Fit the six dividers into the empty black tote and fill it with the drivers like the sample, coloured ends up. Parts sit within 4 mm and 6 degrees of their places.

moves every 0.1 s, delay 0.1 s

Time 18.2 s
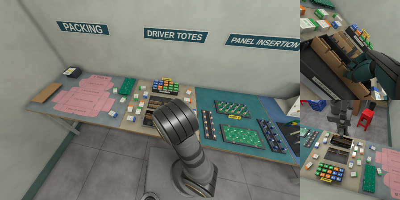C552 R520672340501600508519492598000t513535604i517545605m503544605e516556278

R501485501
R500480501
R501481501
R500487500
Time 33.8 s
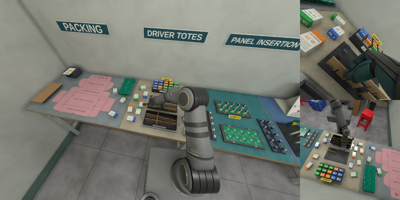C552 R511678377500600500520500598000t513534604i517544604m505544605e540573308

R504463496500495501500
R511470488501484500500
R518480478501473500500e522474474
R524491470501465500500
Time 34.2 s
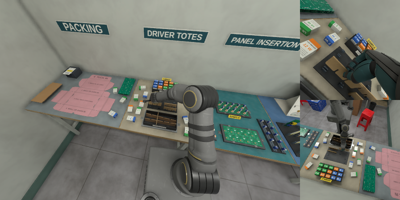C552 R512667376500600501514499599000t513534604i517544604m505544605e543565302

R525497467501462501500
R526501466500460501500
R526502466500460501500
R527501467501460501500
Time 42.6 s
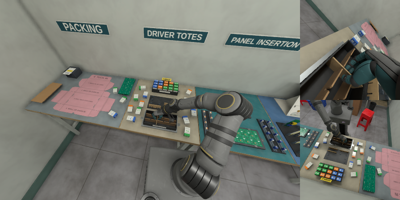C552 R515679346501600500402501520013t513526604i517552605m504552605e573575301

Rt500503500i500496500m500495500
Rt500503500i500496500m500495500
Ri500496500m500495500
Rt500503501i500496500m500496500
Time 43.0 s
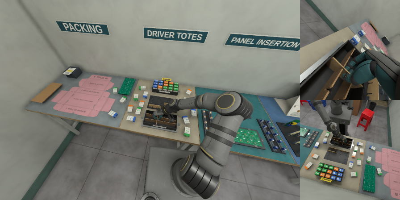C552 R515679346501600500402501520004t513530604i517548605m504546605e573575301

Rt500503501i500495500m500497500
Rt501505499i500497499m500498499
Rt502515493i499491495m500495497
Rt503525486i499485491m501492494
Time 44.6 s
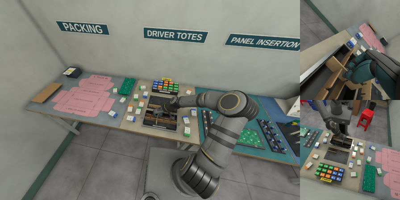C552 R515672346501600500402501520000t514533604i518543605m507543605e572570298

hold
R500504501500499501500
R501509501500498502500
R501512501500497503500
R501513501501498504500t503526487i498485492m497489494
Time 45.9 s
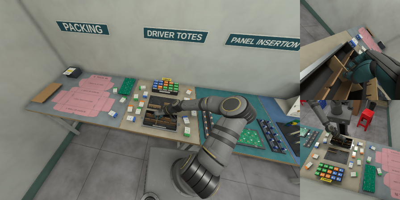C552 R515679346492600502402491517000t514533604i518543605m502542605e579579300

hold
Rm500490495
hold
R500500500500499500500
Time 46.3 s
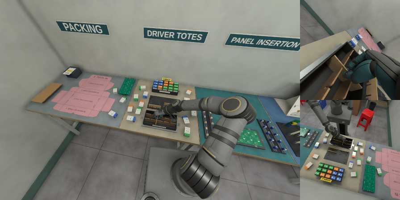C552 R515679346491600502402491517000t514534603i518544605m505543606e580580300

R501500499501496502500
R501500498502492503500
R502498499502493503500
R501495499
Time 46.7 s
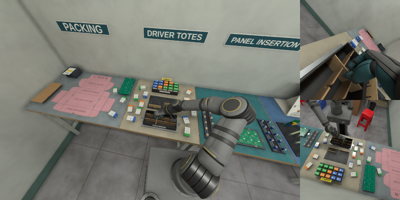C552 R515679346489599502401489513000t514534603i518544605m504542606e581581300

R500491500
R500487499t502525487i498483491m501490494
R500485500
R501485500
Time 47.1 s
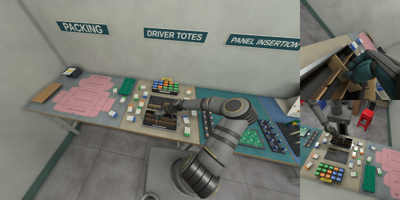C552 R515676346488599503401488509000t514534603i518544605m503542606e581580299

Rm503492495
R500495500
R500499500
Rm500490494
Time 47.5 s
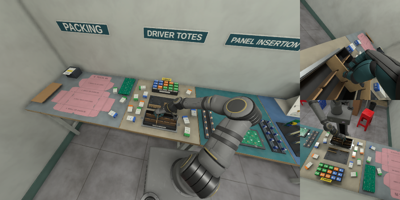C552 R515673346488599503401488510000t514534603i518544605m504543605e581577297

hold
R500498500
R500490500
R500480501
R501473505500504500500
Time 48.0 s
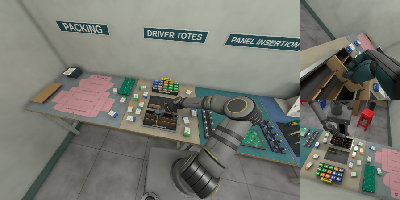C552 R515671346488599503401488509000t514534603i518544605m505543605e581577297

R500473510500510501500
R500481520500521501500
R498490529501530501500
R499497536501537501500
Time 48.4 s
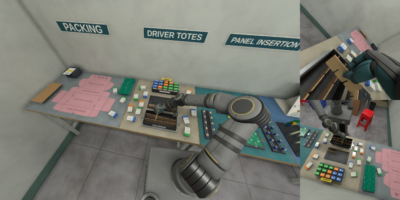C552 R515663351488599505404487525000t514534603i518544605m505543605e579571293

R498499538501538501500
R499500538501539501500
R498500538501539501500
R498500538501539501500
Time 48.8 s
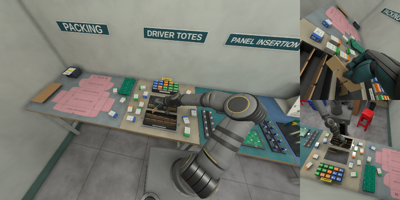C552 R514662364490599511425486565000t514534603i518544605m505543605e576569294

R498500538501539500500e468496516
R498501539502539500500e464499518
R498504537502539500500e463505520
R498512534502538500500e466514524
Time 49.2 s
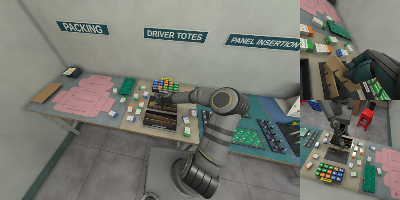C552 R514663377496599515463484591000t514534603i518544605m505543605e565568300

R498520529501537500500t501524487m499489493e471524527
R499527520501530499500
R500529512501522499500
R500521504501512499500
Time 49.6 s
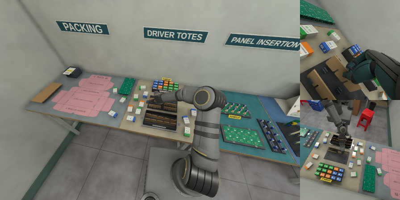C552 R514669387502599517502483599000t514533603i518543605m507542605e555574308

hold
R501502500
hold
hold
R501503500499500500500
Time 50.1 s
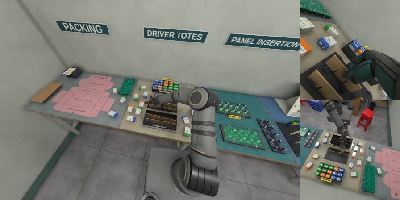C552 R514673387504598517509483598000t514533603i518543605m507542605e553579311

R501506500498500499500
R501509500
R500510500
R500511500
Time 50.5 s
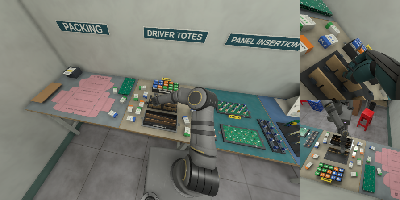C552 R514675387505599515509484598000t514533603i518543605m507542605e552580312

R500511500
R501508500t502525488i498484492m498488493
hold
R501500500
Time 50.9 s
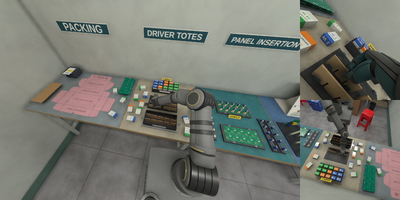C552 R514679387505599515509484598000t514533603i518543605m504542605e552582313

Ri499483491m501491494
Rt502525487i499483491m502492495
Rt502519491i499487493m502494496
Rt501507498i500495498m500497499
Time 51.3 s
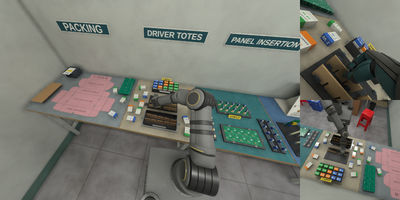C552 R514679387505599515509484598000t513534604i517543605m504543605e552583314

R500501500t500499500i499500500m498500500
Rt499499500i496501500m499501500
Rt499498500i499502500m499502500
R501501500t499498500i500502500m499502500
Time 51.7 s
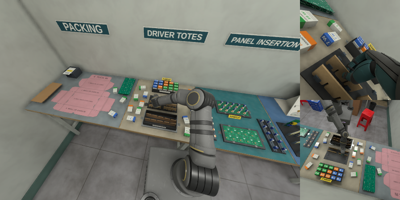C552 R514679388505599515509484598001t514531604i518545605m503544605e552583314

R501499500t499495500i500506500m499507500
R501490500500501500500t499494500i500506500m500508500
R501479499t499496500m501507500
R502468494499502501500t500499500i500503500
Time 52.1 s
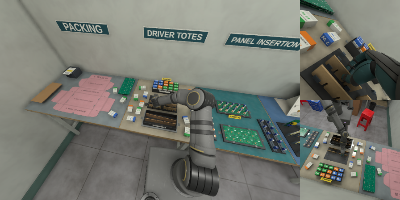C552 R514678387505599515510484598011t513526604i518550605m502551605e552582313

R504463487m501501500e506471482
R506465475498502502500e508467477
R509471464497502501500e508466473
R511481454497503501500e506467471
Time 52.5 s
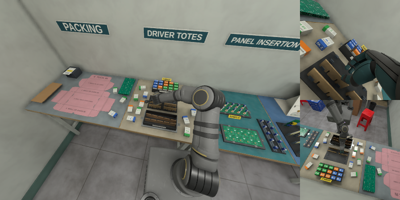C552 R515666382504599514512486598014t513526604i518552605m503553605e553573308

R512490448497503501500e505470470
R513498445497503501500e503475472
R513504446497503501500e502479475
R512512451497503501500e502488484
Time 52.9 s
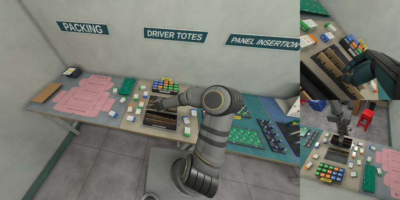C552 R519662364503599511515489598014t513526604i518553605m503553605e555562297

R511519458497503502500e504497495
R507525470
R504525483498502501500
R502518493
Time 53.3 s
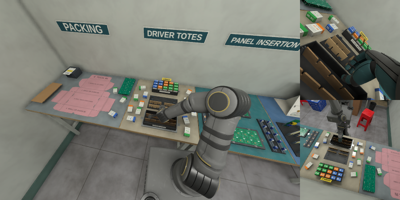C552 R522669350501600508519492598014t513526604i518553605m503553605e556560294

R501509498
hold
hold
hold
R501506501
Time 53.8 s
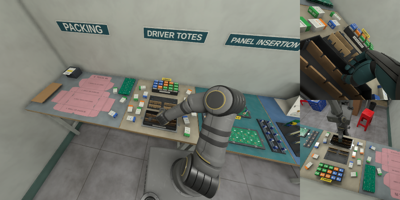C552 R522673349501600507520493598014t513526604i518553605m503553605e557563298

R501512501
R501517501
R501517501
R501511500499499500500
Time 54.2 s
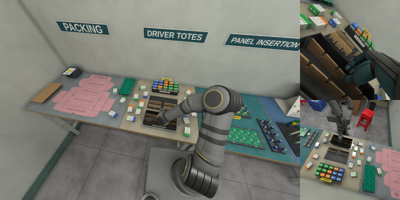C552 R522676349501600507520493598014t513526604i518553605m503553605e558566300

R501505500
hold
Rt499502500i500498500m500497500
Rt499504500i500496500m500495500
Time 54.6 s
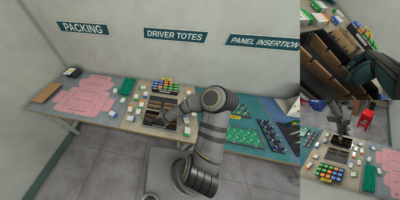C552 R522679349501600506519493598014t513526604i518552605m503553605e558568302

Ri500496500m500495500
Rt500504500i500495500m500495500
Rt500503500i500495500m500495500
Rt500503500i500495500m500495500
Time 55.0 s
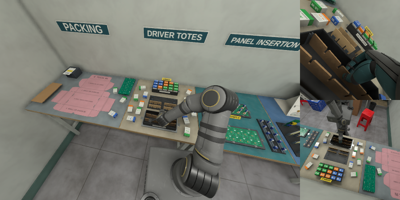C552 R522679349501600506519493598004t512530604i518548605m503547605e558568302

Rt500503501i500495500m500496500
Rt501503499i500497499m500498499
Rt502515494i499491495m501495497
Rt503525488i498485492m501492495
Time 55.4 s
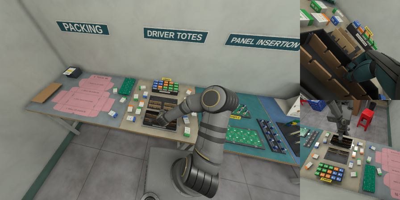C552 R522679349501600506519493598000t513531605i518544606m503543606e558568302

R500499501t503527486i498483491m501491495
R500493501i498482491m500490495
R500485501
R501478500
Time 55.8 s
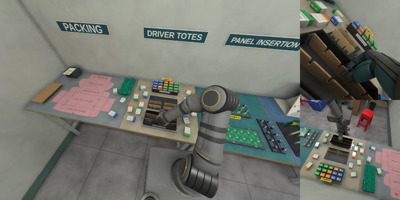C552 R522678349501600506519493598000t513534604i518544605m503543605e558567302

R501475500e498481480
R501475500
R500477500501499500500
R500485501502496500500
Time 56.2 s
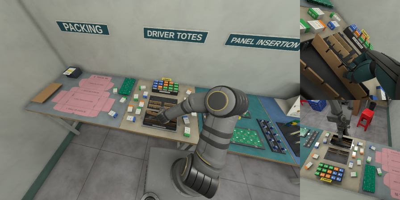C552 R522670349501600506519493598000t513534604i517544605m501542605e557561296

R499493501503493500500
R501499501503494500500
R501500501
hold
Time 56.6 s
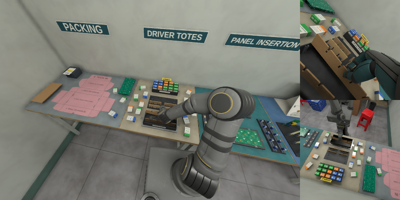C552 R522667350501599510512490599000t513534604i517544605m501542605e557558292

hold
R500501500500496501500
R501502500500492501500
R501502499
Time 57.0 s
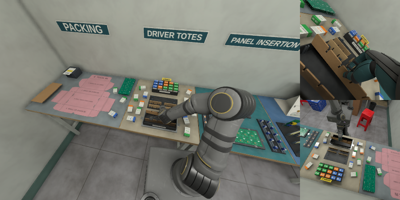C552 R522667350500599510510490599000t513534604i517544605m501542605e557558292

R501501500501496500500
Rt502526486
hold
hold
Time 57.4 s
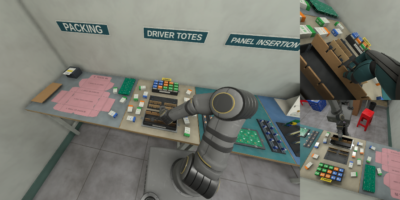C552 R522668350500599511505489599000t512534604i517544605m501542605e558559292

R501502500
R501504500
R501506500
R500507500
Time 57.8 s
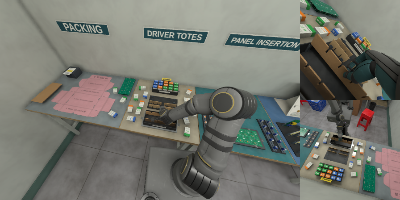C552 R522668350500599511505489599000t512534604i517544605m501542605e559559293

R500508500
R500508500
R501506500t501525487i499481490m503490494
hold
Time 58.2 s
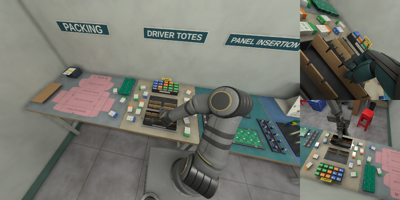C552 R522671350500599511505489599000t512534604i517544605m501542605e560562295

hold
hold
R500508500
R500516500
R500520500
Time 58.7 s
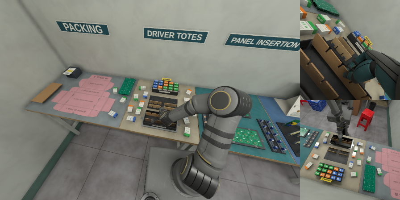C552 R522672350500599511505489599000t512534604i518544605m502542605e560563296

R501518500t500520491i498486493m501493496
R500512500t500507498i499495498m501498499
R500507500t500499500i499501500m500501500e505508505
Rm500502500
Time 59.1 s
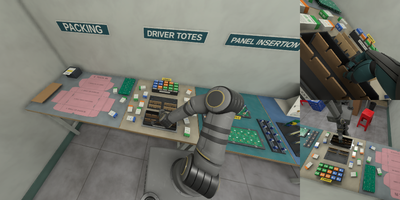C552 R522679350500599511505489599000t513533604i520544605m502542605e561568302

Rt499499500i499502500m500502500
R501500500t499498500i500502500m500502500
R501498500t499494500i500506500m500507500
R501490501499501501500t500493500i500506500m500508500
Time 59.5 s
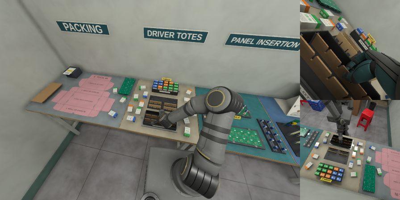C552 R522679350500599511505489599002t513531604i518547605m502545605e562569302

R501479502t500496500m501507500
R505468505498503500500m501503500
R510463510497503500500
R519465519497505500500
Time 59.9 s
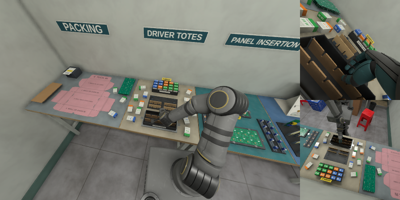C552 R522673350499599510506490599014t512526604i518552605m503552605e561564297

R527472528496505500500
R534483536496506500500e501495493
R537494539496506500500e508505506
R536508537496506500500
